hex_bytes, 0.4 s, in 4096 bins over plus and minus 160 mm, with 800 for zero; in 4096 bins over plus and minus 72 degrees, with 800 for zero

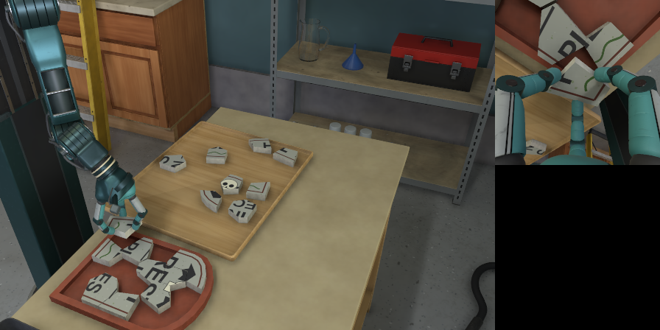R -322 816 891, 0 100 1, -96 0 28, 49, tips 0 -33 152, 29 17 152, -29 17 152. Base. Camera 899, -1 59 81, 100 2 0

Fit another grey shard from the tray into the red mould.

84480D8D88077FE97BC408008008007FF80D800800800800800800800
